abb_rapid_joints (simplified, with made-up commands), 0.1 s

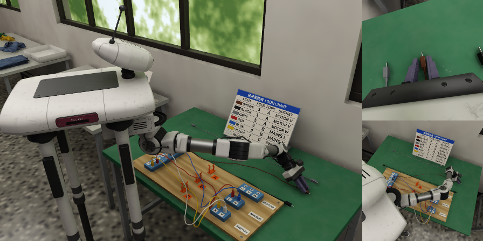R joints 30 90 -120 67 -126 73 113, 936 -140 21, 37 -61 -70, -86 -51 -1, 21. Torso joints 675. Base. Camera 116 -1170 1080, 18 86 -48, 97 -23 -5
MoveAbsJ [30.4,89.7,-119.6,67.1,-125.8,73.0,112.6], v10, fine, tool0;
g_MoveTo 20.6;
Set_torso [674.9];
Set_base [0.0,0.0,0.0];

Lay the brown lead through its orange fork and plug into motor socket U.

g_MoveTo 0.0;
Set_base [0.0,0.1,0.0];
